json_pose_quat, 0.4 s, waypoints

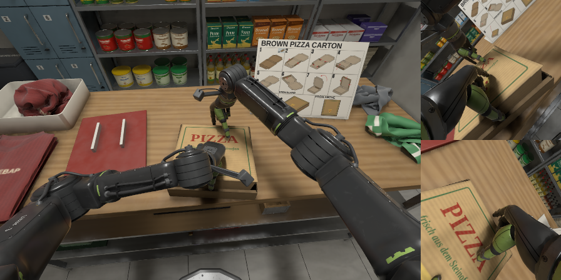R 606 -37 65, -32 -14 -94, 86 37 -34, 72, tips 15 -12 123, 15 105 124, 6 43 74, -10 40 66, -21 39 60. L 423 -19 78, 11 -4 -99, -95 28 -12, 71, tips 15 12 122, 15 -104 124, 6 -43 75, -10 -40 66, -22 -39 59. Base. Head 0 49. Camera 102 0 577, 66 0 -75, 0 -100 0
{"right": {"position": [0.606, -0.037, 0.065], "rotation": [0.096, -0.540, -0.823, 0.146], "gripper": 0.072, "thumb": [0.015, -0.012, 0.123], "index": [0.015, 0.105, 0.124], "middle": [0.006, 0.043, 0.074], "ring": [-0.010, 0.040, 0.066], "little": [-0.021, 0.039, 0.060]}, "left": {"position": [0.423, -0.019, 0.078], "rotation": [0.032, -0.600, 0.798, -0.050], "gripper": 0.071, "thumb": [0.015, 0.012, 0.122], "index": [0.015, -0.104, 0.124], "middle": [0.006, -0.043, 0.075], "ring": [-0.010, -0.040, 0.066], "little": [-0.022, -0.039, 0.059]}, "base": [0.000, 0.000, 0.000], "head": [-0.002, 0.850]}

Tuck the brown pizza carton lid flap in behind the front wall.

{"right": {"position": [0.610, -0.041, 0.065], "rotation": [0.095, -0.542, -0.823, 0.143], "thumb": [0.015, -0.013, 0.123], "ring": [-0.010, 0.040, 0.065]}, "left": {"position": [0.421, -0.019, 0.072], "rotation": [0.000, -0.592, 0.806, -0.008], "gripper": 0.056, "thumb": [0.013, 0.007, 0.123], "index": [0.016, -0.092, 0.127], "ring": [-0.010, -0.040, 0.065]}, "head": [0.001, 0.848]}
